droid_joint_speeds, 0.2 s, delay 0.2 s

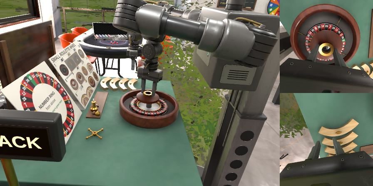R joints 101 56 -115 111 -73 0 -38, 458 -400 117, 0 0 -100, -2 100 0, 41. L joints 100 -6 -106 117 -71 1 93, 355 -10 130, 0 0 -100, 88 -48 0, 46. Torso joints 752. Base. Camera 387 861 557, 1 -89 -45, -100 -4 6

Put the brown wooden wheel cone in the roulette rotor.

[0.00, 0.00, 0.00, 0.00, 0.00, 0.00, 0.00, 0.63, -0.06, -0.05, -0.04, -0.05, 0.01, -0.05, 0.00, 0.67, 0.000, 0.000, 0.000, 0.00]
